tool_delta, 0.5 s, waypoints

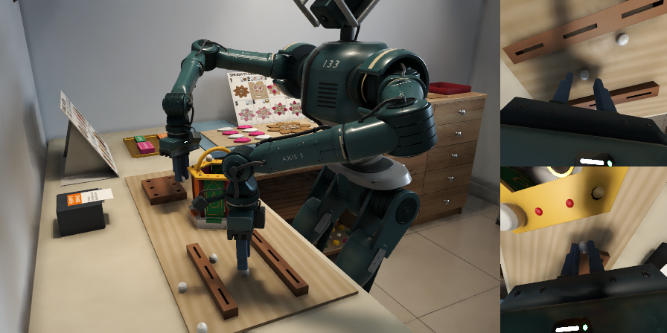R -203 413 1069, -1 100 0, -58 -1 -81, 16. L -19 462 717, 1 100 0, 10 0 99, 38. Base. Camera 1294, 0 34 94, 100 1 0

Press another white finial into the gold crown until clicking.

R551519395500500500484 L500500500
